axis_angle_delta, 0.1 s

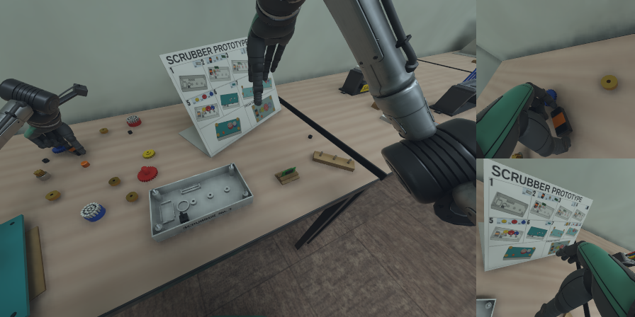R 596 -38 231, 0 0 -100, 100 0 0, 96, tips 15 -12 123, 21 106 124, 4 106 125, -13 107 122, -28 104 102. L 631 541 20, 0 0 -100, -35 -94 0, 37, tips 15 -11 124, 15 -82 126, 6 -44 74, -10 -40 66, -22 -39 60. Base. Head 0 26. Camera 244 0 371, 69 0 -72, 0 -100 0

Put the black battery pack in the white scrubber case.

right position: 0.0 0.0 0.0
left position: 0.0 0.0 0.0; gripper: 3.1; thumb: 0.0 -0.3 0.0; index: 0.0 0.5 0.0; middle: 0.0 0.0 0.0; ring: 0.0 0.0 0.0; little: 0.0 0.0 0.0
base: 0.0 0.0 0.0
